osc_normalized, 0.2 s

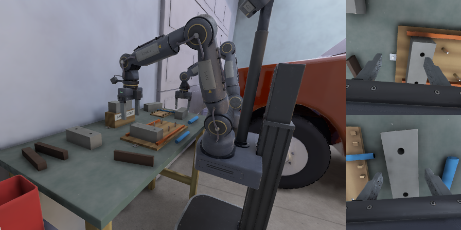R 402 -224 886, 0 0 -100, -100 -10 0, 78. L 431 308 948, 0 0 -100, -1 -100 0, 78. Base. Camera -53 894 1167, 41 -87 -27, -89 -44 7

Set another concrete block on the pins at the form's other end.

[0.000, 0.002, -0.066, 0.000, 0.000, 0.000, -0.42, 0.216, 0.195, 0.009, 0.000, 0.000, 0.000, -0.41, 0.000, 0.000, 0.000]
